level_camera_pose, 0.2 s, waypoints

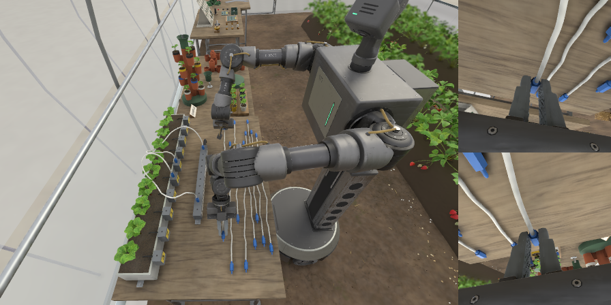R -61 829 925, 1 84 55, -100 0 2, 12. L -58 829 310, 1 84 -55, 100 1 3, 12. Base. Camera 884, -3 75 66, 100 4 0
R485707481501584555400500502012 L485707328501584445600501503012 B500500500

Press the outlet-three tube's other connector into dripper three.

R485693478505589545401500510000 L485692331506589455599500515000
